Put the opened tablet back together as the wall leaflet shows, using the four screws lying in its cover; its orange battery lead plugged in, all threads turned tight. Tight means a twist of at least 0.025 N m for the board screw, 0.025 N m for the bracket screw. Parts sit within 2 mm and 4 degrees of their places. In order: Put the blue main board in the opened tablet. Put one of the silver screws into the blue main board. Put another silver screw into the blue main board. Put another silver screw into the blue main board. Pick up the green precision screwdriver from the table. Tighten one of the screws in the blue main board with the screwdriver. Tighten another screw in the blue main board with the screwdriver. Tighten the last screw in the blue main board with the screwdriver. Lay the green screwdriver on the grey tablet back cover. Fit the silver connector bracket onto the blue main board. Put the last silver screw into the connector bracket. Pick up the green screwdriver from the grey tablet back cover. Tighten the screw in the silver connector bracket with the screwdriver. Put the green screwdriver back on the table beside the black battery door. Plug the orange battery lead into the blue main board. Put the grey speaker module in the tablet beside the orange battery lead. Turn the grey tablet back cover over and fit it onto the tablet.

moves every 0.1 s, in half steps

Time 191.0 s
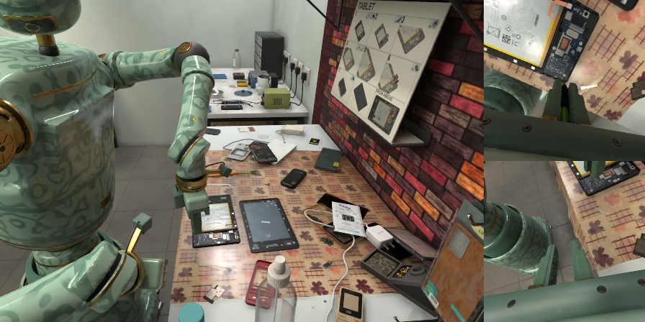C529 R455623360503573569600500495020e388590293 L473625390500600500534500406010e468536454

L500508500
L498512500
L498514502500508500500
L498514502500548500500
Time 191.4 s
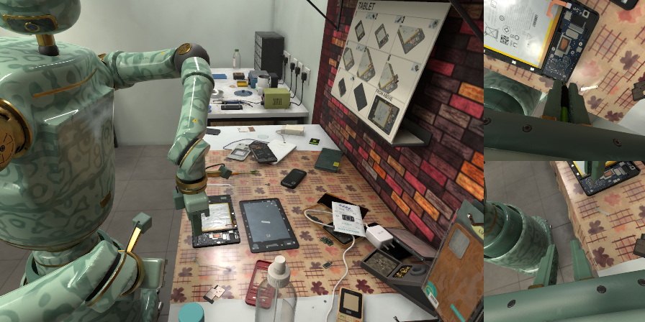C529 R455623360503573569600500495020e388590293 L473626390501600500532500405010e469537454

L498514502502590502500
L498514502502614502500
L498514502502618502500
L498514502502618502500
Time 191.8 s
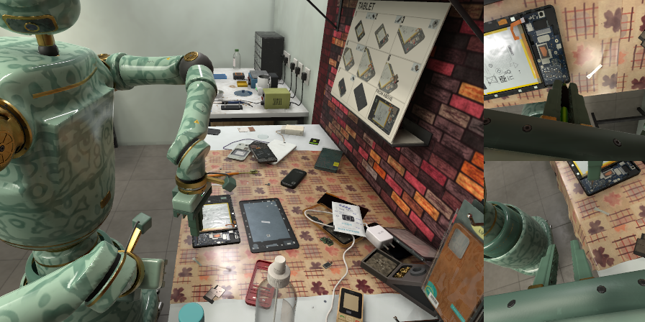C529 R455623360503573569600500495020e388590293 L473626390501600499461500408010e471544458

L501514504502620502500
L501514504502618502500
L499514504504618501500
L499514504504620499500
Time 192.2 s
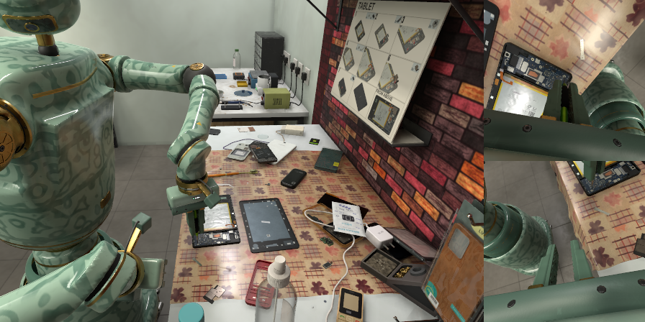C529 R455623360503573569600500495020e388590293 L473626390500600499405500469010e472552460

L501514504502618500500
L501514504502618502500
L501514504504618501500
L501514504504618499500
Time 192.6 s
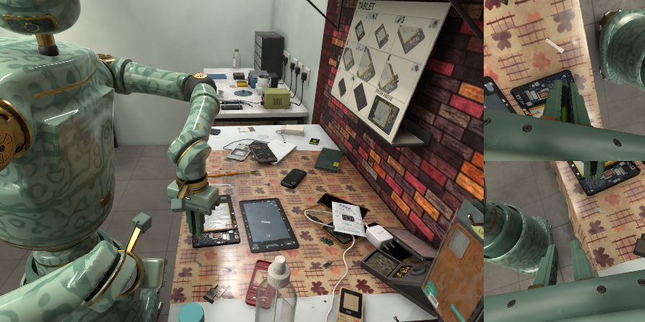C529 R455623360503573569600500495020e388590293 L473626390500600499414500551010e472559462

L501514504502618500500
L501514504502618500500
L501514504502618502500
L501514504504618501500
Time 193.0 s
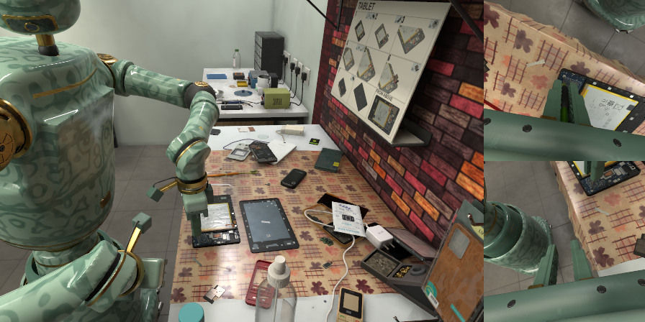C529 R455623360503573569600500495020e388590293 L473626390500600499481501598010e471565463

L501514504502620500500
L498514502502618500500
L498514502502618502500
L498514502502620502500
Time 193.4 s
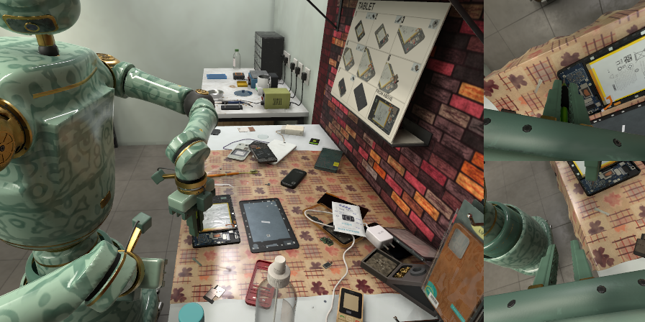C529 R455623360503573569600500495020e388590293 L473626390501600500562500579010e470570463

L498514502502618502500
L498514502502618502500
L498514502502612502500
L498514502502572502500
